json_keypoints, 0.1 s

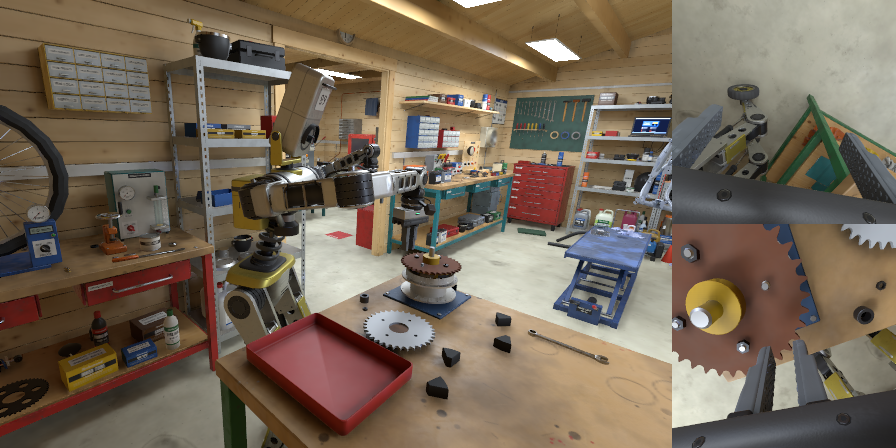R 452 -30 166, -1 0 -100, -61 -79 1, 18. L 242 437 213, 0 0 -100, 98 -19 0, 110. Base. Camera 503 -1074 500, -25 93 -26, 96 27 3
{"right": {"points": [453.2, -30.2, 286.1, 463.6, -15.2, 165.9, 440.2, -45.5, 166.2]}, "left": {"points": [241.9, 436.8, 332.6, 305.4, 424.4, 212.4, 177.8, 449.6, 212.8]}, "base": [0.0, 0.0, 0.000]}

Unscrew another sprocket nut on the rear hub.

{"right": {"points": [474.8, -0.6, 288.1, 490.4, 10.5, 168.1, 459.1, -11.5, 168.1]}, "left": {"points": [241.6, 436.6, 332.5, 305.0, 424.0, 212.3, 177.5, 449.3, 212.7]}}
